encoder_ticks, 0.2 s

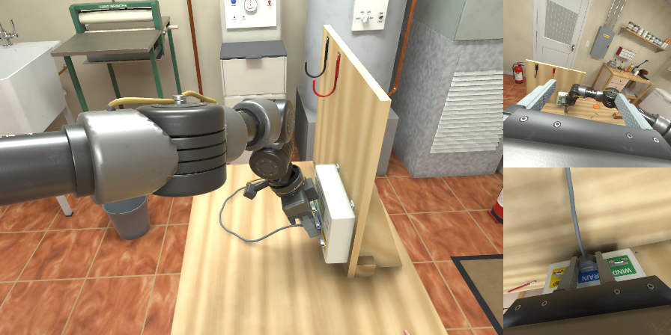R joints 79 11 -105 43 -62 -17 -20, 721 -264 64, 33 -24 -91, 60 80 0, 31. L joints 115 46 -64 142 -52 -20 -27, 437 60 611, 59 -79 -17, -78 -61 13, 110. Torso joints 791. Camera 295 -626 619, 49 65 -59, 78 -62 -4
2947,2176,848,2537,1342,1850,1819,31,3353,2566,1315,3665,1455,1817,1738,110,791

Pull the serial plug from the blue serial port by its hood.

2947,2171,846,2526,1340,1853,1815,0,3352,2567,1315,3664,1456,1817,1737,110,791
